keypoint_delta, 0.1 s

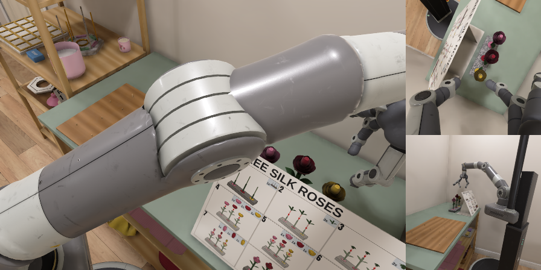R 327 447 341, -20 98 7, 27 -1 96, 55, tips 0 -40 176, 30 125 157, 0 38 178, -30 125 157. Camera 764, 2 74 67, 100 -3 0

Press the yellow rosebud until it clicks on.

R488489486498500495500501503t500500500i500500500m500499500
